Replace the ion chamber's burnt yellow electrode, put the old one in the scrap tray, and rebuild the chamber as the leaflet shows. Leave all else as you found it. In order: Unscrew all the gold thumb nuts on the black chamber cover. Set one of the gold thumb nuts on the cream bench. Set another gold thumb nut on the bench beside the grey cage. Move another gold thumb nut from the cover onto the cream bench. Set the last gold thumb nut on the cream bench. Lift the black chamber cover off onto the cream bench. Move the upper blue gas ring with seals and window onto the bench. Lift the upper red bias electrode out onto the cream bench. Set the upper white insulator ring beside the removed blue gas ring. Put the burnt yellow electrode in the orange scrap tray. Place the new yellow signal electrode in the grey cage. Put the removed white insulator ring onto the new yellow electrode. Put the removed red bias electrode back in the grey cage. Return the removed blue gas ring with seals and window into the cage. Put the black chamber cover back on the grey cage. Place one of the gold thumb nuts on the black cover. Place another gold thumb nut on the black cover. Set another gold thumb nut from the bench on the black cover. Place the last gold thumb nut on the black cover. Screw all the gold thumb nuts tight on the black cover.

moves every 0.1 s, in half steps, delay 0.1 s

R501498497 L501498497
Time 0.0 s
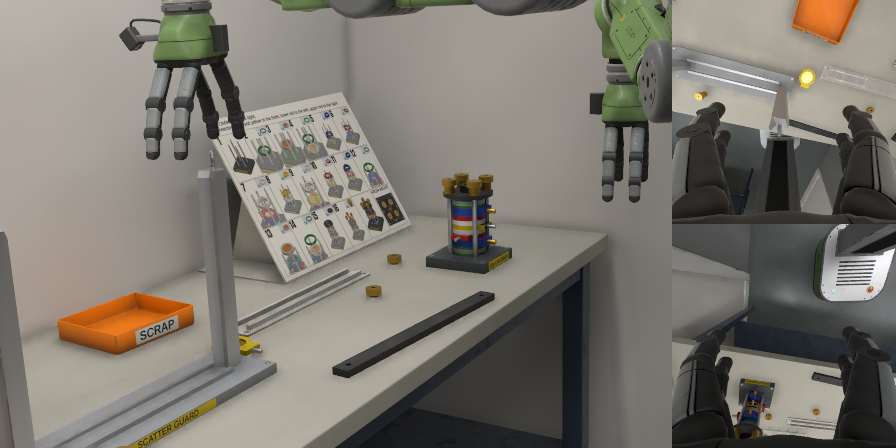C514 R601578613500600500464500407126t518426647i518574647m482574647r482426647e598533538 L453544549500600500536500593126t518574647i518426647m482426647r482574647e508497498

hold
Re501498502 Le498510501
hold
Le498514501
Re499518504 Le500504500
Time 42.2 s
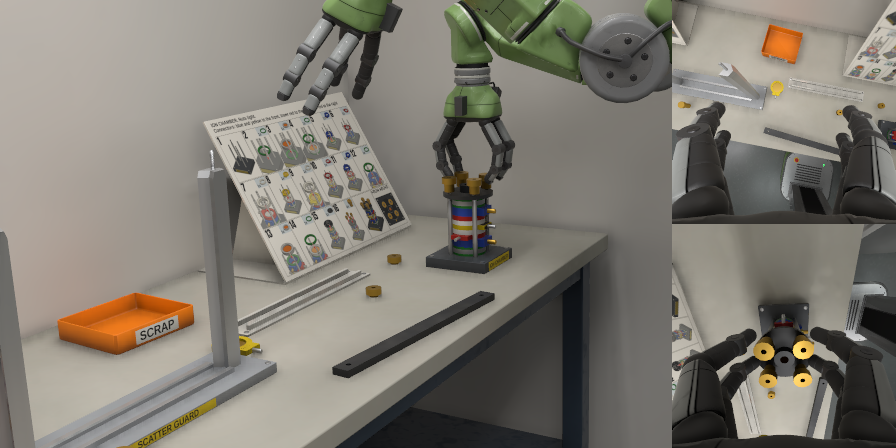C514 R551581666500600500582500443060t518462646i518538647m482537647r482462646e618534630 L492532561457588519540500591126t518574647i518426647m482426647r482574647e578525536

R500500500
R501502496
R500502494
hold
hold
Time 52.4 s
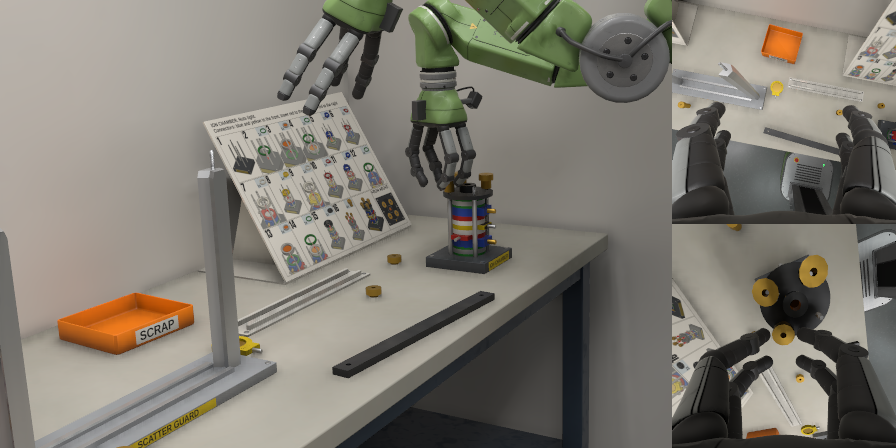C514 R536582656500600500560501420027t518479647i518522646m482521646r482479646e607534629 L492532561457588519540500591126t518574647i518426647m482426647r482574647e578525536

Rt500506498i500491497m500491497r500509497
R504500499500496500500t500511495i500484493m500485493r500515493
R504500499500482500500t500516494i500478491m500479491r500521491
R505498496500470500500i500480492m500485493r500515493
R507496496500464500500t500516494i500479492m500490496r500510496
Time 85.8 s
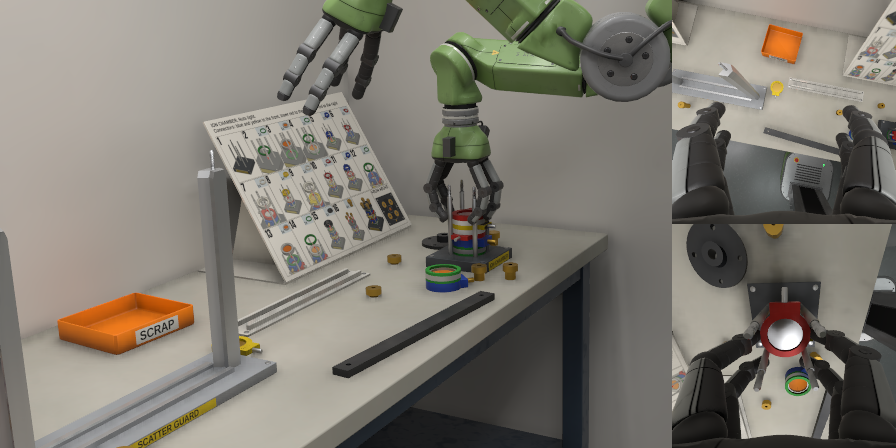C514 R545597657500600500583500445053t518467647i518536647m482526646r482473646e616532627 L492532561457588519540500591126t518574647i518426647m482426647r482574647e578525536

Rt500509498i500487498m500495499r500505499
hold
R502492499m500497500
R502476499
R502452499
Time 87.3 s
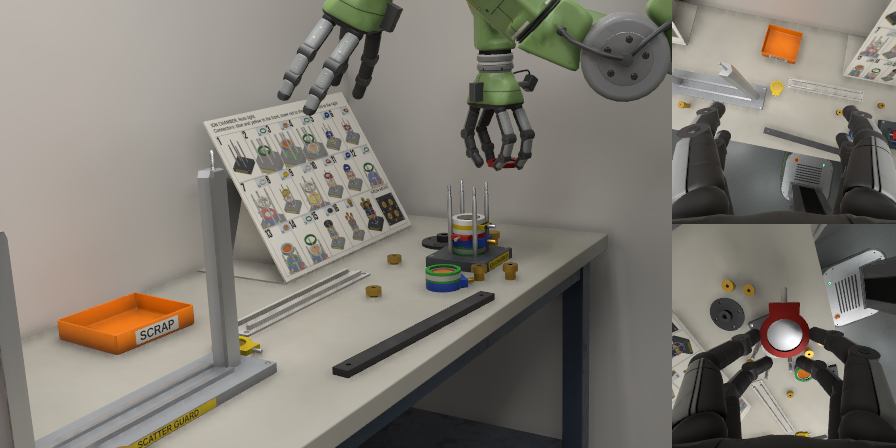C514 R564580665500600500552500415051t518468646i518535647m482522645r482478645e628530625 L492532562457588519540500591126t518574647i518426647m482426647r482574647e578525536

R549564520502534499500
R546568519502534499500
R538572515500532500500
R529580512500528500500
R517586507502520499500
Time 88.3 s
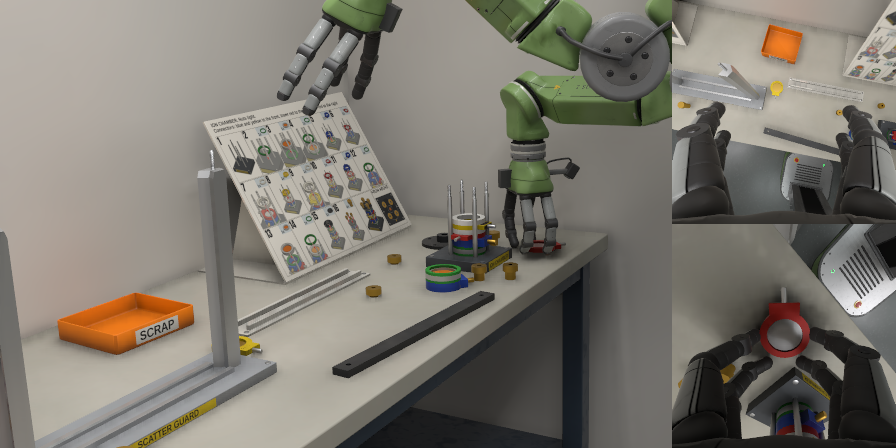C514 R575616670500600499520499402051t518468646i518535647m482522645r482478645e635542623 L492532562457588519540500591126t518574647i518426647m482426647r482574647e578525536

R502502499t500501500i500498500
Rt500499500i500501500m500501500r500499500
Rt500499500i500502500m500502500r500498500
Rt500498500i500503500m500503500r500497500
Rt500498500i500503500m500503500r500497500
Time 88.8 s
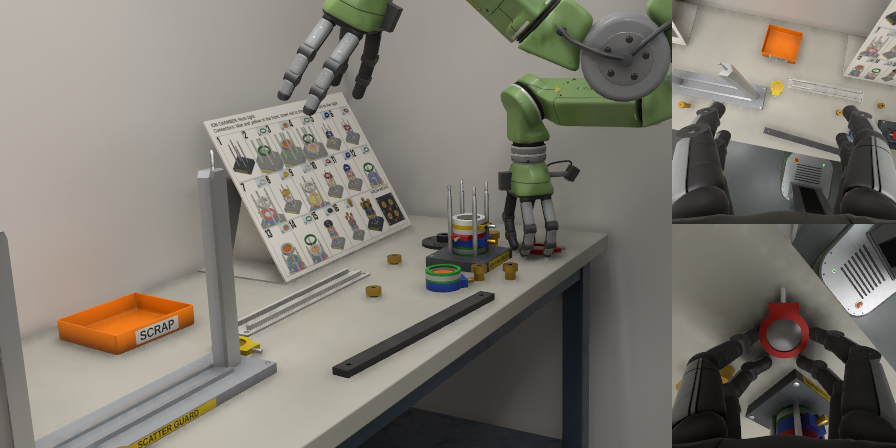C514 R575616670500600500520500402055t518465647i518536646m482523645r482476645e635542623 L492532562457588519540500591126t518574647i518426647m482426647r482574647e578525536

Rt500494500i500508500m500511501r500489501
Ri500510500m500513501r500487501
Rt500498500i500510500m500512501r500488501
R501486497502502499500i500508500r500493501
R499466498502506499500t501500500i500506500m500505501r500496501
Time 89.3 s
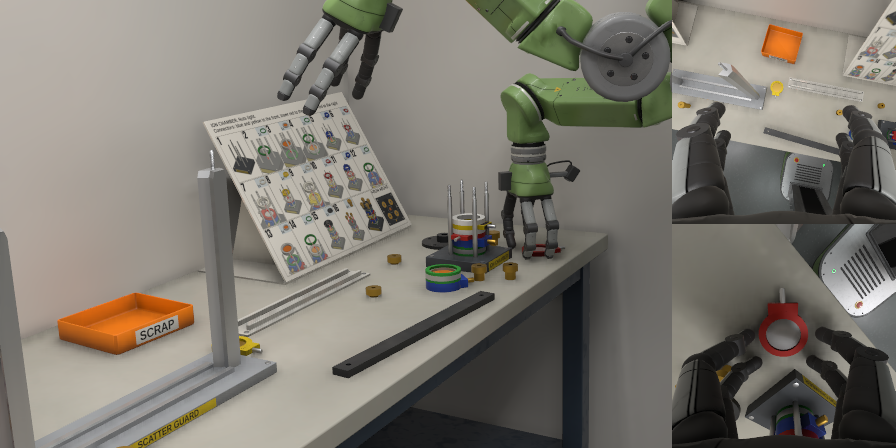C514 R575615670500600500519500402069t518461647i518546646m482537646r482463646e635542622 L492532562457588519540500591126t518574647i518426647m482426647r482574647e578525536

R493440498500516500500t500499500i500499500r500497501
R486418496500524500500i500495500r500498500
R479408494500530500500i500493500m500501500
R473404494500532500500i500494500
R468404493498532501500
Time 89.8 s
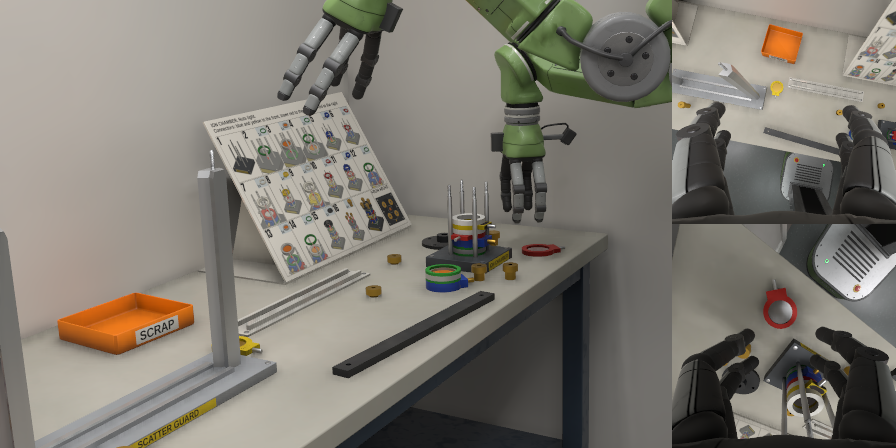C514 R571594669500600501497501400066t518460647i518542646m482540647r482460646e633538623 L492532561457588519540500591126t518574647i518426647m482426647r482574647e578525536

R466406492497532499500
R463408491499532498500
R459408490500532500500
R455410490498532501500
R449414487497532499500e451438518
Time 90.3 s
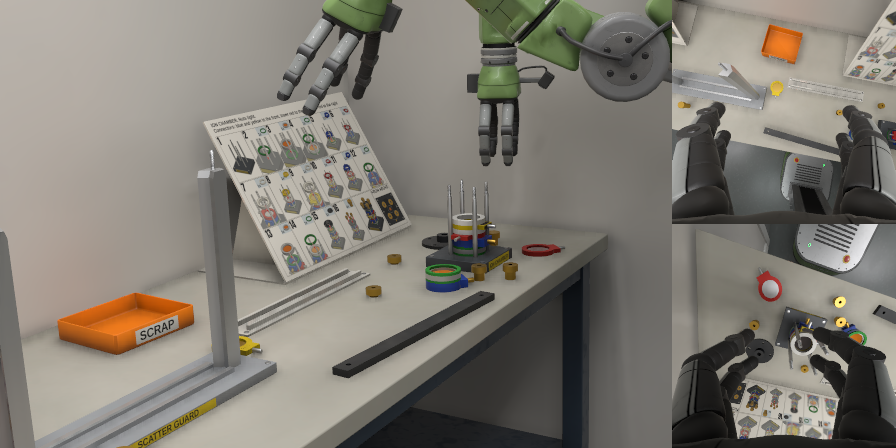C514 R560569667499600500467500406064t518460647i518540646m482540647r482460646e624528628 L492532562457588519540500591126t518574647i518426647m482426647r482574647e578525536

R441440486499532498500e450442514
R434474484500532500500e447466513
R446524488500524500500
R467568494501514502500
R486594496
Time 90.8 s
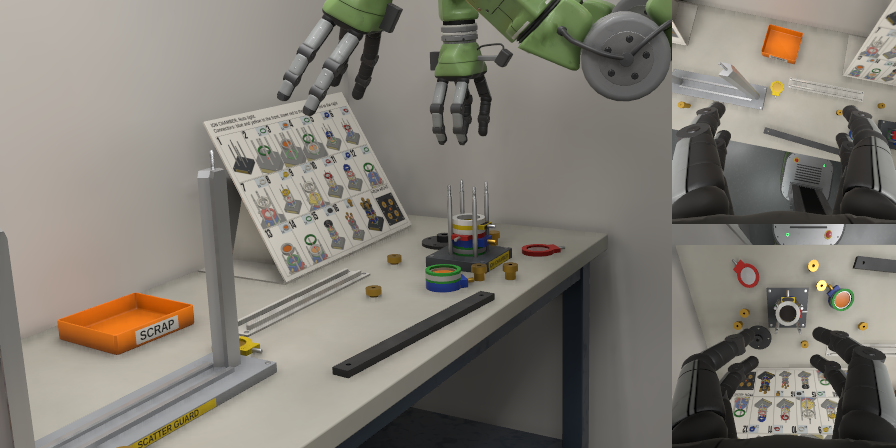C514 R545568664501600500445501416064t518460647i518540646m482540647r482460646e612524631 L491533561457588519540500591126t518574647i518426647m482426647r482574647e578524536

R497598499
R502598499
R504598499
R504584499501500502500
R502562499t500501500i500499500m500499500r500501500
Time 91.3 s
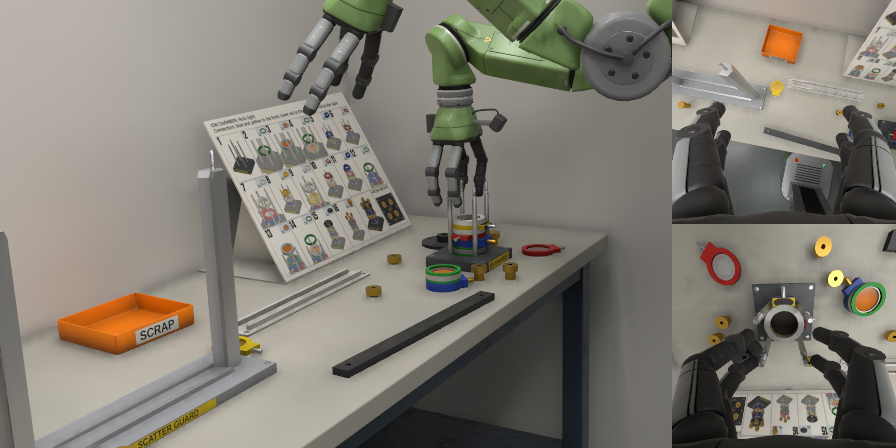C514 R544594663501600500445501417064t518460647i518540646m482540647r482460646e613534630 L492532561457588519540500591126t518574647i518426647m482426647r482574647e578524536

R502536499t500507500i500493500m500493500r500507500
R504514499t500512500i500488500m500488500r500512500
R504504499t500512500i500488500m500488500r500512500
Rt500502500i500497500m500488500r500512500
Rt500503499i500495499m500498499r500501499
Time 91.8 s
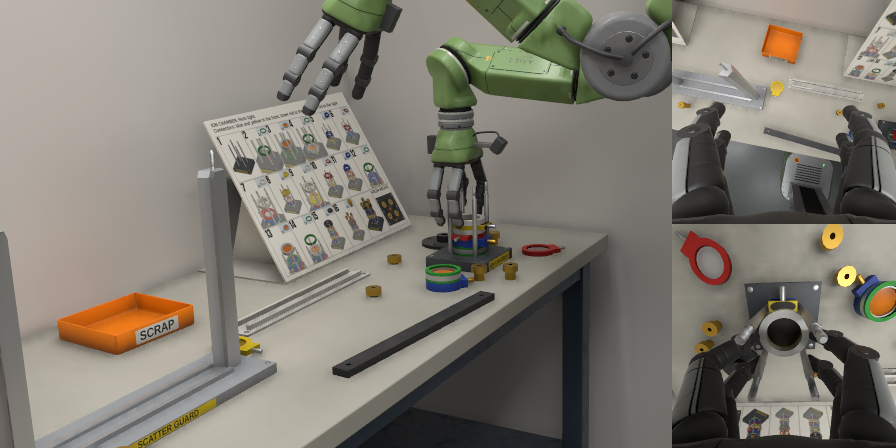C514 R544599663501600500445500417052t518467647i518535647m482528647r482472647e614536630 L492532561457588519540500591126t518574647i518426647m482426647r482574647e578524536

Rt500506498i500490498m500496498r500503498
R503500501t500507498r500501499
R503484501t500509498i500488498m500496499r500505499
R502460499
R502430499
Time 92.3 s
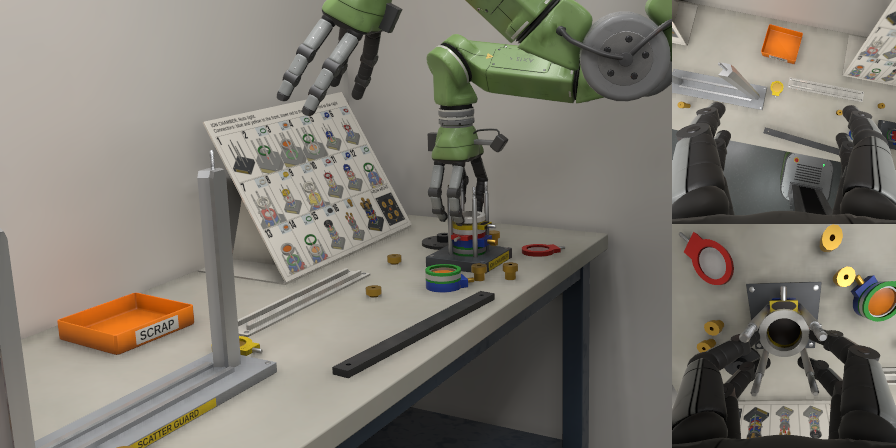C514 R544595663500600500445500417052t518467647i518534647m482523645r482477645e614535630 L491533562457588519540500591126t518574647i518426647m482426647r482574647e578524536

R502408499
R494396494
R484396484
R464426468
R441468448
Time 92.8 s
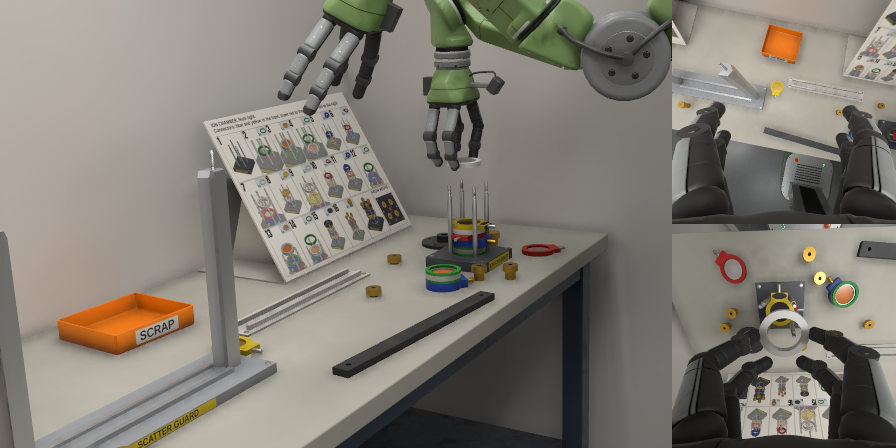C514 R540571660500600501445500417052t518467647i518534647m482522645r482478645e609526630 L492532561457588519540500591126t518574647i518426647m482426647r482574647e578524536

R430512441
R433546444
R443570449
R454582456
R463592464
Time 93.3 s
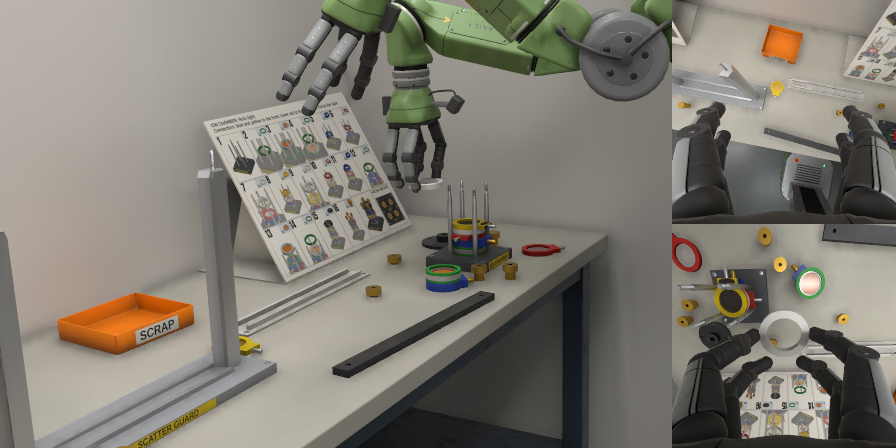C514 R523584646502600500445502417051t518467647i518534647m482522645r482478645e597527627 L491533561457588519540500591126t518574647i518426647m482426647r482574647e578524536

R470596472
R478600478
R484602484
R492588490
R498566494
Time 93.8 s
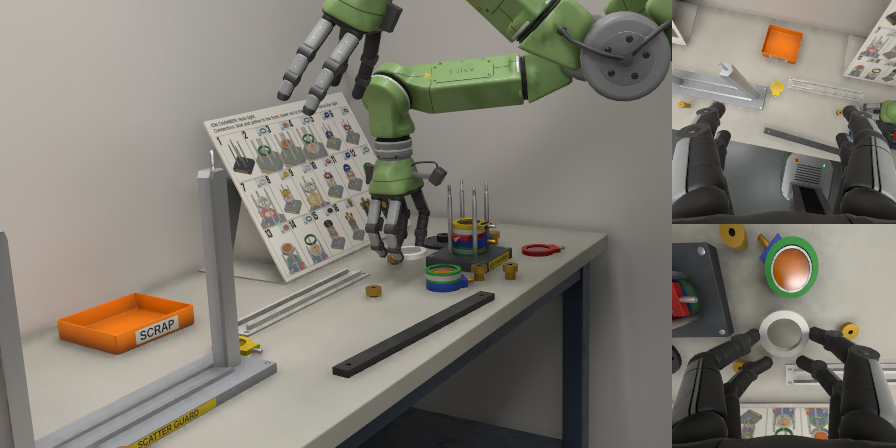C514 R517610640502600500445501417051t518467647i518534647m482522645r482478645e589528626 L492533561457588519540500591126t518574647i518426647m482426647r482574647e578524536

R502540499
R503518501t500508499i500489498
Rt500503500i500495500
R503502501t500499500i500501500
Rm500501500r500499500
